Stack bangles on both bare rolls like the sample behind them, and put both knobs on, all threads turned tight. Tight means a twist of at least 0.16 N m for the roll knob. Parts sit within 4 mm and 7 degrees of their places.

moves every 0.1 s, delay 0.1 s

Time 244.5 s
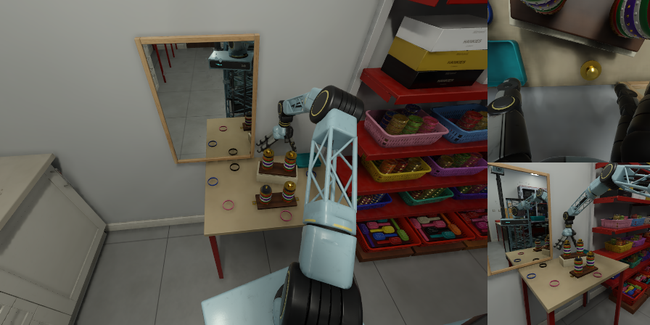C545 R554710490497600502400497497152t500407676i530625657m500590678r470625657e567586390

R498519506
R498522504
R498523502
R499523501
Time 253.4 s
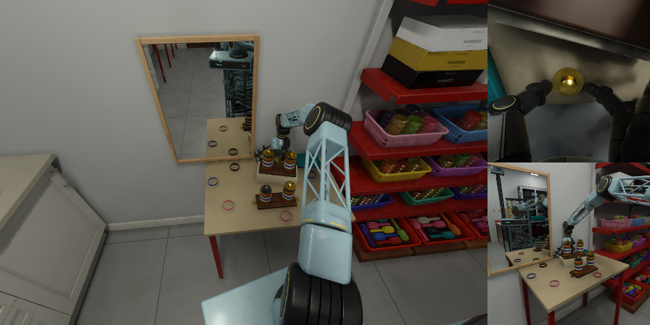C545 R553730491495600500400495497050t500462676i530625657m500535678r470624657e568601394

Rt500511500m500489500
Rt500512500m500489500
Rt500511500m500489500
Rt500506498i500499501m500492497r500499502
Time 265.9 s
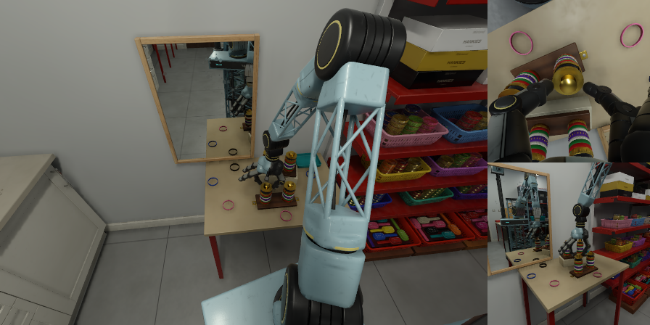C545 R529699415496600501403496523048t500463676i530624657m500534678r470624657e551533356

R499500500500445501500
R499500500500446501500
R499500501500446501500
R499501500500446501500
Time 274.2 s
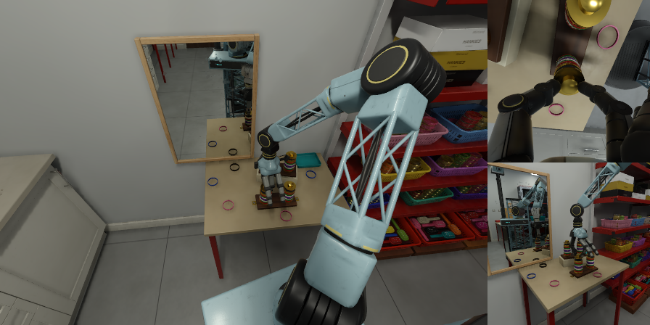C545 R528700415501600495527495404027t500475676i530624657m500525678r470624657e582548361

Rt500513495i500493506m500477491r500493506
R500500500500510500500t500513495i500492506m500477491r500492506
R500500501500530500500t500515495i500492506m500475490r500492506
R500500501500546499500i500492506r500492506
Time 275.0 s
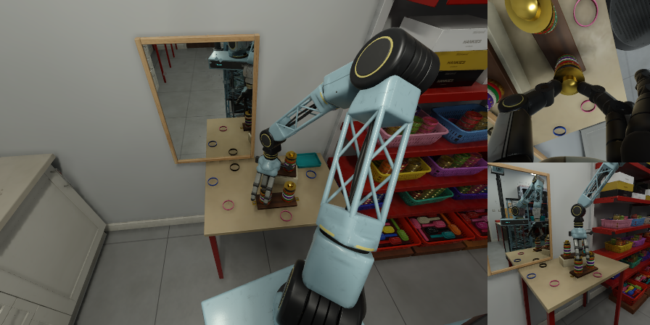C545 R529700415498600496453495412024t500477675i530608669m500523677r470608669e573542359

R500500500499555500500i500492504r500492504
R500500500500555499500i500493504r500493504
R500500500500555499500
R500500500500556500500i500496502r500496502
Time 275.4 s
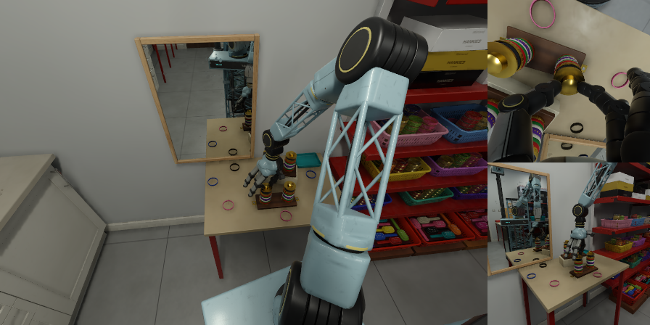C545 R529700415495600499404495472023t500476675i530599674m500523677r470599674e562537357

R500500500500556500500
R499500500500555500500
R499500500500555499500
R500501500500555499500
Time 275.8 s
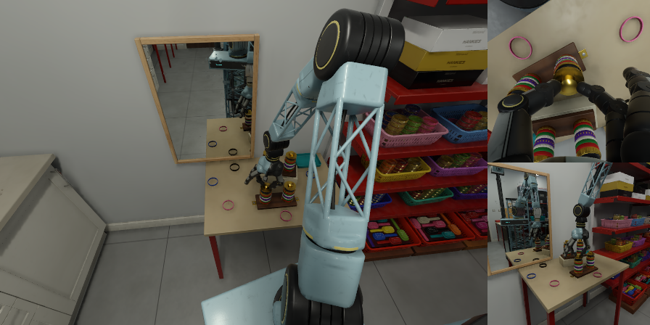C545 R529700414496600503419495558023t500476675i530595677m500522677r470595677e545532355

R499500500500555499500
R499500500500555500500
R499500500500556500500
R499500501500556499500
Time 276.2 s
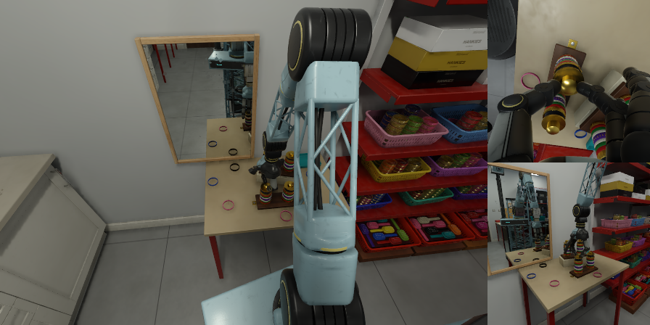C545 R529700414498600504475495597023t500476675i530595677m500522677r470595677e535531354

R499500501500555499500
R499500501501551499500
R499500501501544499500
R499500502500535499500
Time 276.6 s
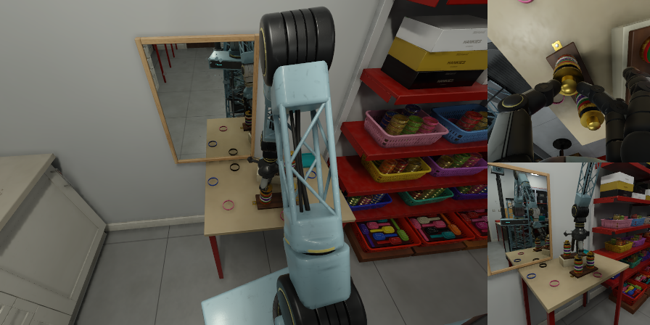C545 R529700414502600504551496586023t500475675i530595677m500522677r470595677e520532353

R500500502500525499500
R500500502500516499500
Rm500478491
hold
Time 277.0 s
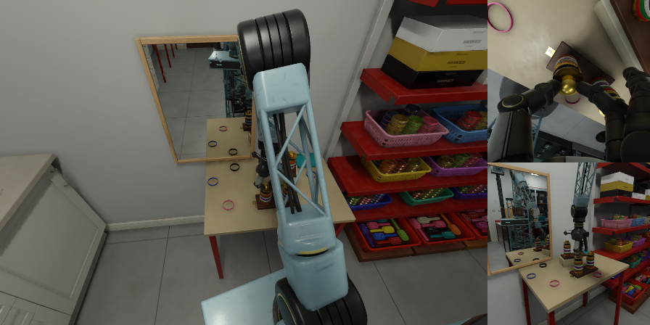C545 R528700414504600503580495559024t500475675i530595677m500522677r470595677e512533353

hold
Rt500509497m500487496
Rt500501500m500499500
Rt500499500m500501500
R500500501
R500500500500500500500t500500499m500501500
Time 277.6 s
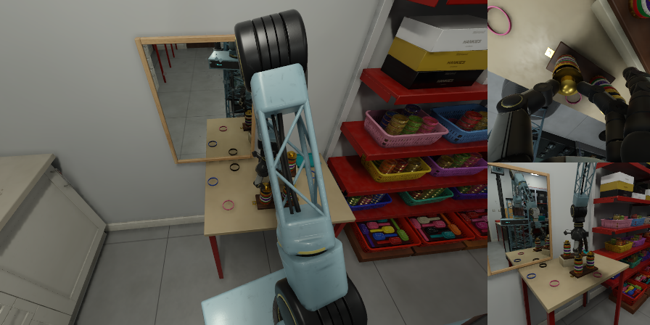C545 R528700414504600503581495558027t500473676i530595677m500523677r470595677e512534353

Rt500500499m500501500
Rt500496500m500504500
Rt500491500i500515492m500509500r500515492
Rt500490500i500519489m500509500r500519489
Rt500493500i500519489r500519489
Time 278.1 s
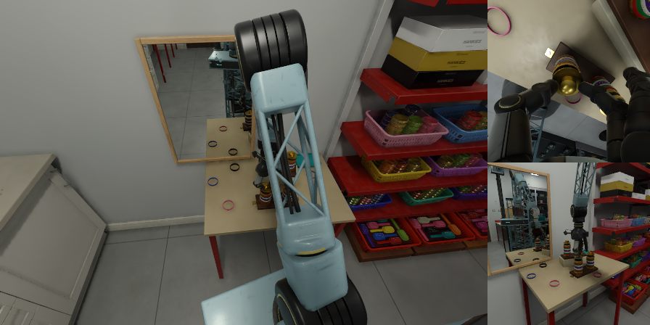C545 R529700414504600503581495558035t500469676i530597675m500527677r470597675e512534353

Rt500497500i500516489r500516489
Ri500512491r500512491
hold
Ri500504496r500504496
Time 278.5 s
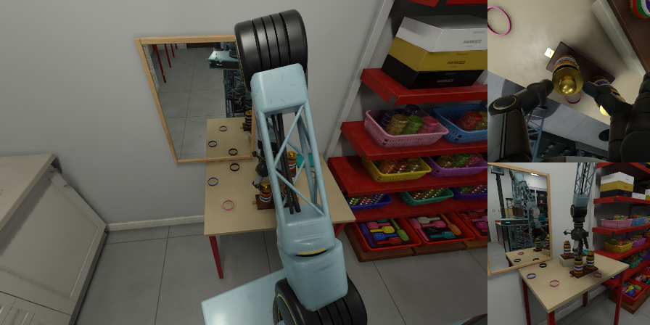C545 R529700414504600503581495558047t500463676i530620661m500534677r470620661e512534353

R500501500500489500500i500503497r500503497
R500501500500468500500i500503497r500503497
R502500500500450501500i500505496r500505496
R502499500500443501500
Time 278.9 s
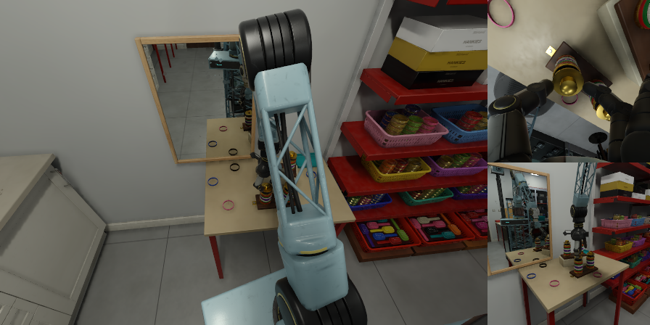C545 R529700414504600503568495573047t500463676i530621660m500534677r470621660e515533353

R501500500500443501500i500503497r500503497
R500500501500443501500
R501500501500443501500
R501499501500443501500
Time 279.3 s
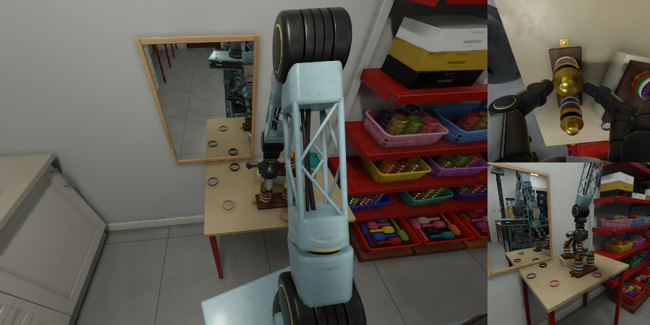C545 R529700414499600505482495598047t500463676i530625657m500534677r470625657e534531354

R500500501499443501500
R500500501499443501500
R500500501500443501500
R500500500500444501500
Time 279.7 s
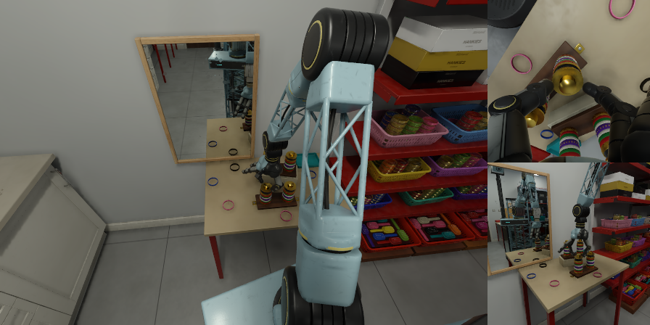C545 R529700415496600502415496553047t500463676i530625657m500534677r470625657e549533356

R499500500500444501500
R500500501500444501500
R500500501500445501500
R499500501500446501500
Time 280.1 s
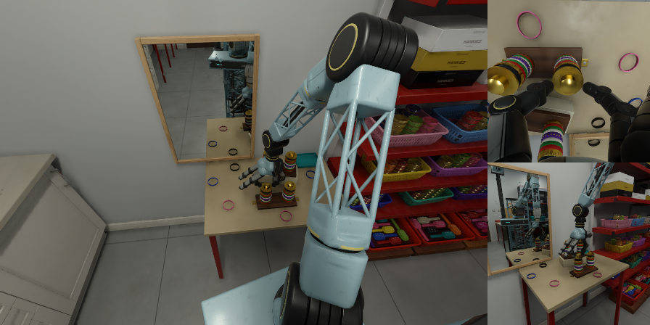C545 R529700415496600499404495474047t500463676i530625657m500534677r470625657e563537358

R498500500500446501500
R499500500500446501500
R499500500500446501500e528516505
R499501500500446500500t500502500m500499500
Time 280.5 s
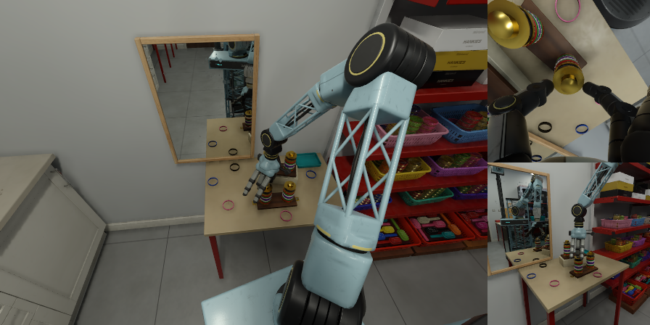C545 R528700415497600496450495413047t500463676i530625657m500534677r470625657e575543359

R499501499500447500500t500505500m500495500
R499500499500450500500t500509500m500492500
R500500500500467501500t500511500m500489500
R500500500t500511500m500489500
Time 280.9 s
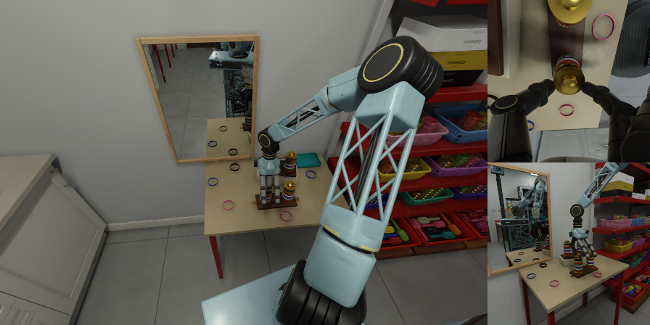C545 R528700415501600495515495401040t500467676i530625657m500530677r470625657e581547361

R500500499500498500500t500501500m500499500
Rt500502498i500496503m500493497r500496503
Rt500507496i500493506m500484493r500493506
R500500501500503500500t500513495i500493506m500476491r500493506
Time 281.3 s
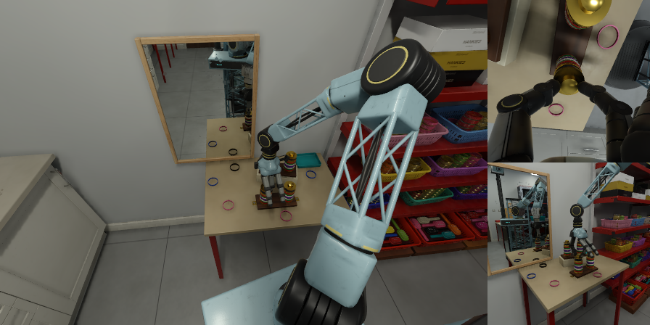C545 R528700414501600495527495404028t500474675i530624657m500525678r470624657e582548361

R500499501500520500500i500492506m500478491r500492506
R500499502500540500500t500513496i500492506m500476491r500492506
R500499501500551499500i500492506r500492506e481488497
R500499501500554499500t500513496i500492505r500492505
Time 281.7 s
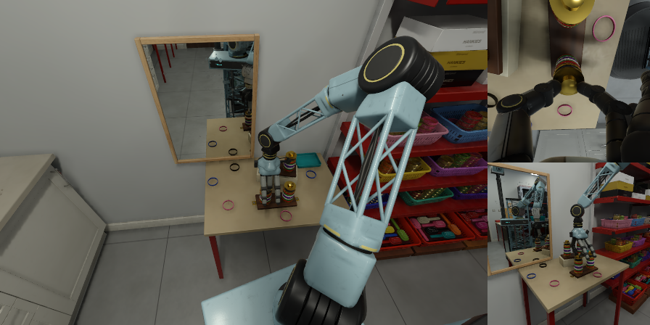C545 R528700414500600495500495400024t500476674i530615665m500523677r470615665e579546360

R500500501500555500500i500492505r500492505
R500500501500555500500i500492505r500492505
R501500501500555499500i500492505r500492505
R501500500500555499500i500492504r500492504
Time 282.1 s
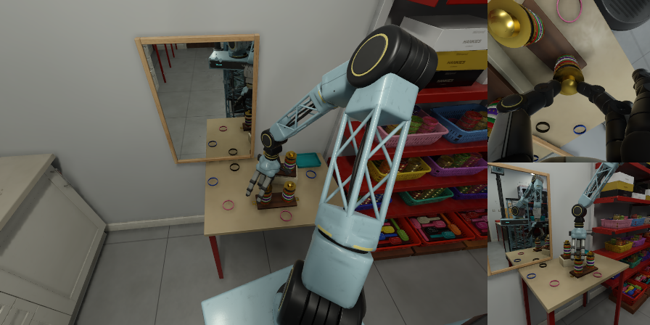C545 R528700415496600497423495437024t500476674i530604672m500523677r470604672e567539358

R500500500500555500500
R500500500500556500500
R500500500500556500500i500497501r500497501
R500500500500555499500
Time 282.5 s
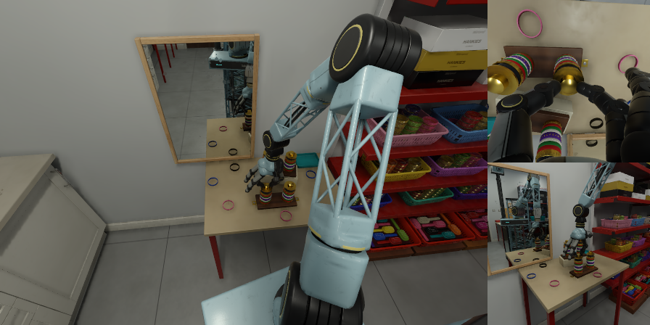C545 R529700415495600501401495512023t500475675i530597675m500522677r470597675e555534356

R500500500499555499500
R500500500499555499500
R500500500500555499500
R500500499501556499500
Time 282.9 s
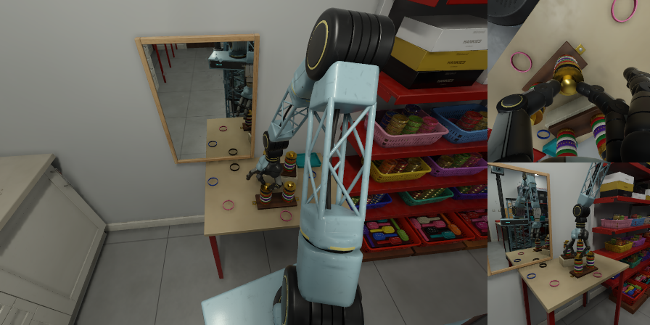C545 R529700414497600503439496579024t500475675i530595676m500522677r470595676e541532355

R499500500501557499500
R499500500500557499500
R499500500500556499500
R499500500500555499500
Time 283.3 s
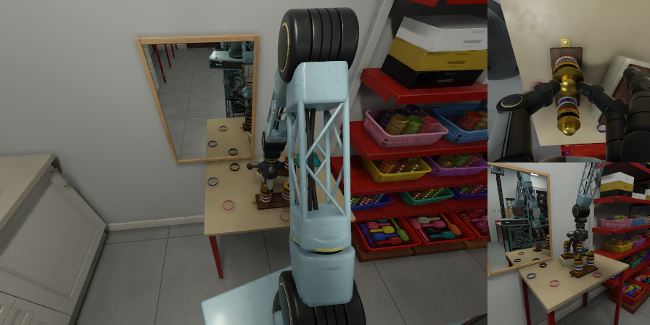C545 R529700414501600504517496598024t500475675i530595676m500522677r470595676e525532354

R499500501501548499500
R499500501501539499500
R499500501500528499500
R499500501500519500500
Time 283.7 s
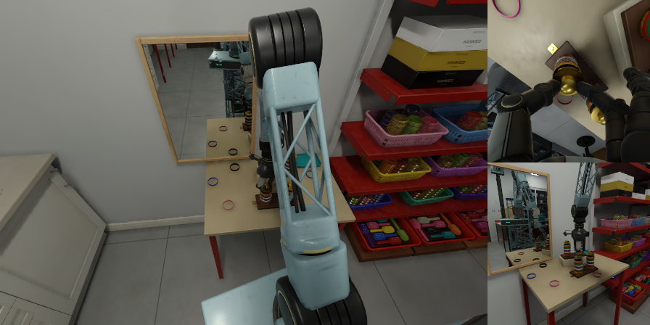C545 R529700414503600504569495572024t500475675i530595676m500522677r470595676e516533353

R500500501500510500500
hold
hold
Rt500511496m500483494
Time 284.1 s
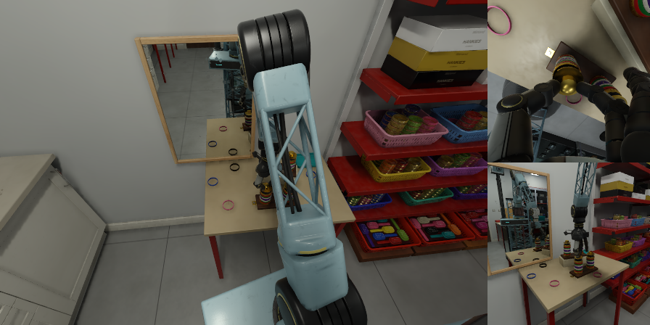C545 R529700414504600503582496558024t500475675i530595676m500522677r470595676e513533353

Rt500504499m500494498
Rt500499500m500501500
hold
R499500501t500499500
Rm500501500
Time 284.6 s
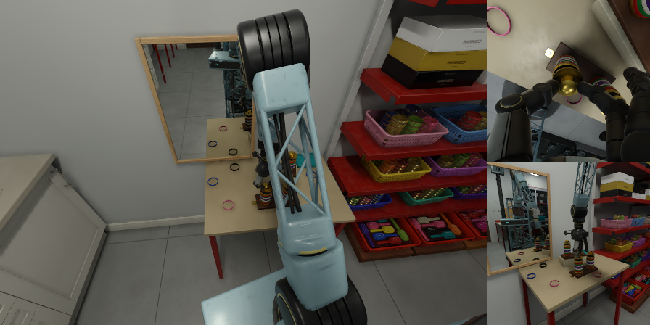C545 R528700414504600503581495558027t500473675i530595676m500523677r470595676e513533353

Rt500497500m500503500
Rt500492500i500510495m500508500r500510495
Rt500490500i500519489m500510500r500517491
Rt500493500i500520488r500517490
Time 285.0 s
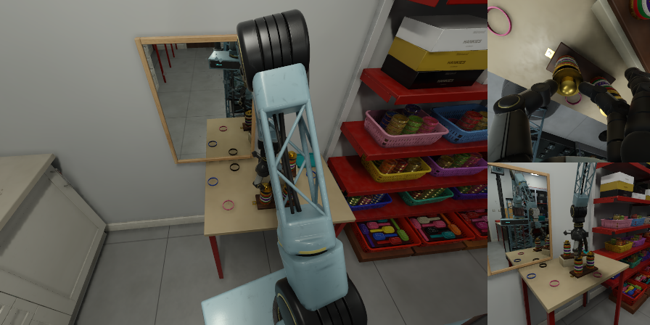C545 R528700414504600503581495558040t500467675i530604672m500530677r470603672e513534353

Ri500518488m500504501r500516489
Ri500512491r500513490
Ri500508494r500510492
Ri500504496r500507495
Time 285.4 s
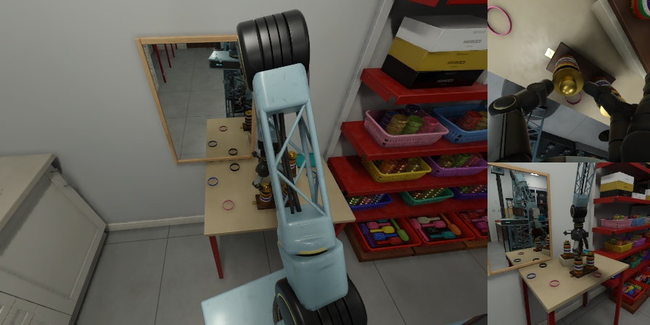C545 R528700414504600503581495558048t500463675i530622659m500534678r470621660e513534353

R501500500500497500500i500502498
R501500500500477500500
R501500500500456500500
R501500500500445501500i500503497
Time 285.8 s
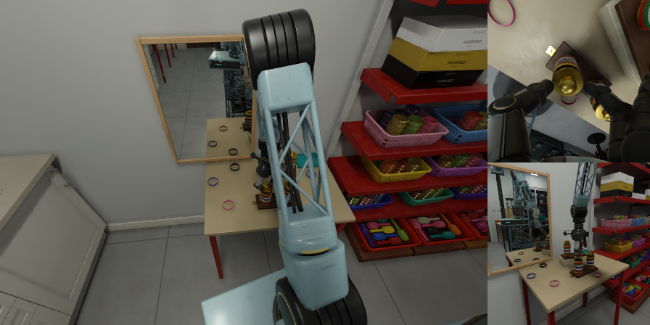C545 R529700414503600504559495581048t500463675i530620661m500534678r470625657e518533353

R500500500500443501500i500503497
R500500501500443501500i500503497
R500499501500443501500i500503497
R501500501500443501500i500506495
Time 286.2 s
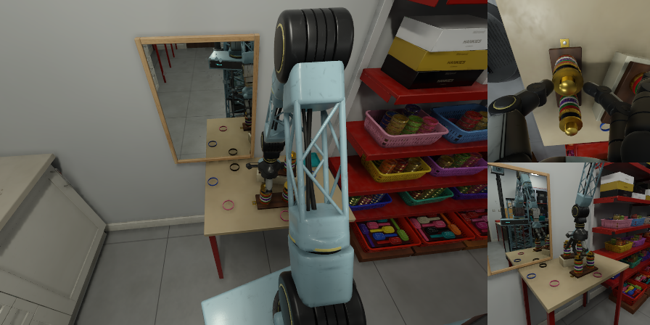C545 R529700414500600505491495599048t500463675i530618662m500534678r470625657e529531354

R501500501500443501500
R500500501500443501500i500507493
R500499501500443501500i500503497
R500500500499443501500i500502498
